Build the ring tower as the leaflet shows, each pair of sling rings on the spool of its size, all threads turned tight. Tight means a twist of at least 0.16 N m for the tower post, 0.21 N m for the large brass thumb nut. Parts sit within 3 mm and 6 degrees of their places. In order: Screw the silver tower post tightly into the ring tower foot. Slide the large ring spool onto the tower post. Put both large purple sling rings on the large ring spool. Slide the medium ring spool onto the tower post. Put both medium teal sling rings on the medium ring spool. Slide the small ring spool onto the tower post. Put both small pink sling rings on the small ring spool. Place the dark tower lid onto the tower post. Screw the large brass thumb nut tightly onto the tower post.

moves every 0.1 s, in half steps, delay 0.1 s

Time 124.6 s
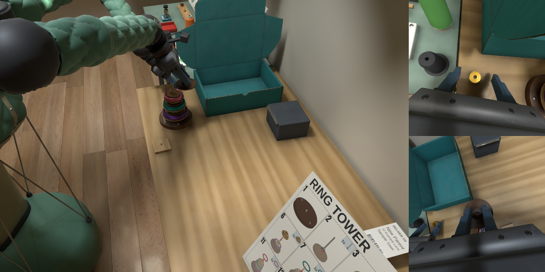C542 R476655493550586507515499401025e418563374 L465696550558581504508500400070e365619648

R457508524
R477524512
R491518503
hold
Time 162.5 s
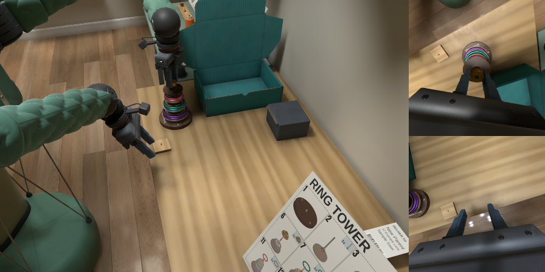C542 R453674431549587507515500401049e393570319 L464664499500600500548500588029e414593614

L497498499501602502500e509508495
L497498499501604502500
L496498499500602500500
L496498499500602500500e508508493
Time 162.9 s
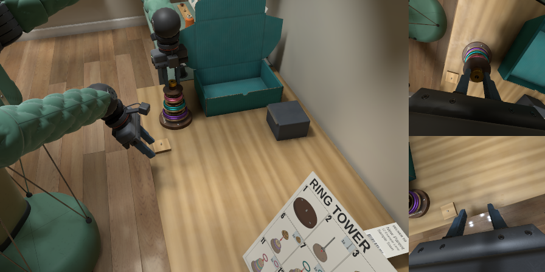C542 R453674431549587507515500401049e393570319 L464664499500600500596500529029e414595614

L497498499501602502500
L497498499501602502500
L497498499500604500500e508508493
L497498499500604500500
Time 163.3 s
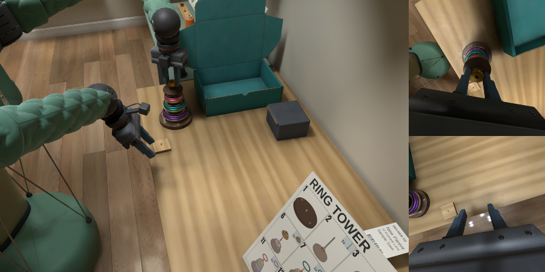C542 R453674431549587507515500401049e393570319 L464664499500600500589500455029e415596615

L497498499502604499500
L497498499500602500500e508508493
L497498499500602500500
L497498499502602499500
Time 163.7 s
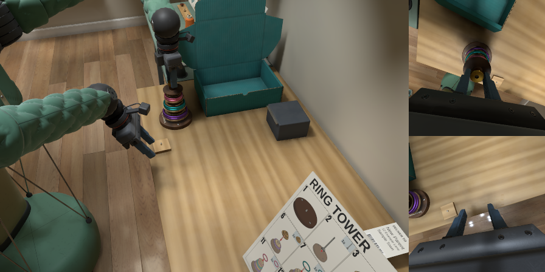C542 R453674431549587507515500401049e393570319 L464664499500600500532500405029e415597615

L497498499500602500500e508508493
L497498499500604500500
L497498499502604499500e508506493
L497498499502598499500
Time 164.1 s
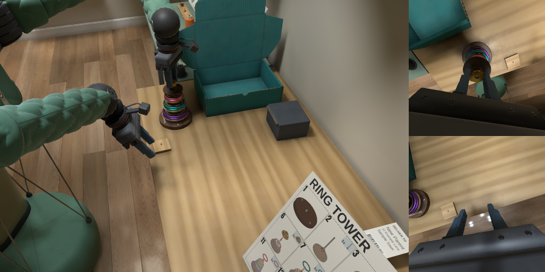C542 R453674431549587507515500401049e393570319 L464664499500600500456500410029e415599615

L497498499500582500500
L497498499500562500500e506502494
L497498499502534499500
hold
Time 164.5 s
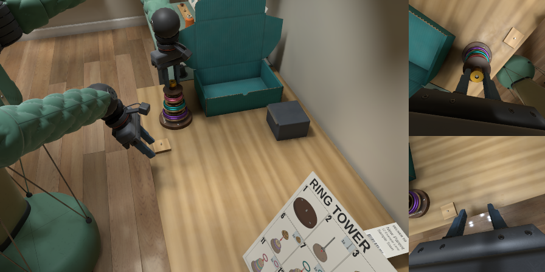C542 R453674431549587507515500401049e393570319 L464664499500600500416500446029e415599615

L497498499500502500500
hold
hold
L497498499500472500510
L497498499500440500500
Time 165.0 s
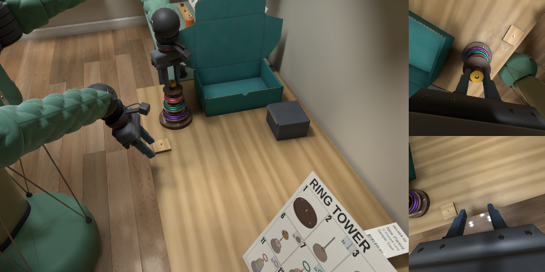C542 R453674431549587507515500401049e392570319 L464664499500600500414500448029e415599615

L497498499500416500500e508500493
L497496499502400499500
L497496499502392499500e509496490
L497498499500390500500
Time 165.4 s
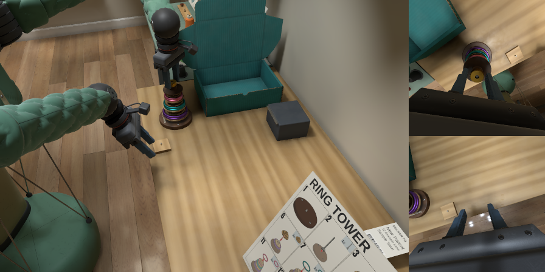C542 R454674431549587507515500401049e393570319 L464664499500600501458501409039e415599615

L497496499500388500500e504492494
L497496499500390500500
L497494499499388498500
L497496499499390498500e506500494
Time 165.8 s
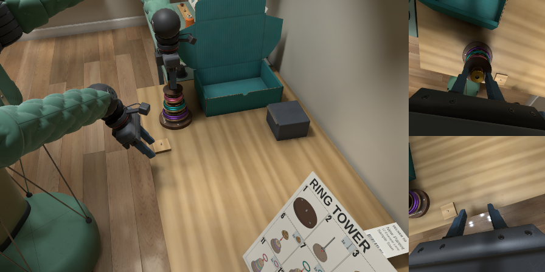C542 R453674431549587507515500401049e392570319 L464664499500600501539501408039e415597614

L497498499500390500500
L497496499500388500500e507494491
L497498499500388500500
L497496497500390500500e506492492
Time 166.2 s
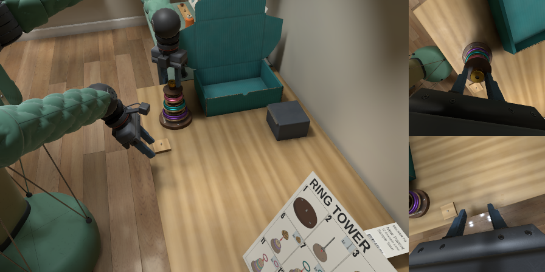C542 R453674431549587507515500401049e393570319 L464664499499600500594501466039e415596615

L497498499500390500500
L499496498500388500500
L497496499500390500500e507496491
L497496499500388500500
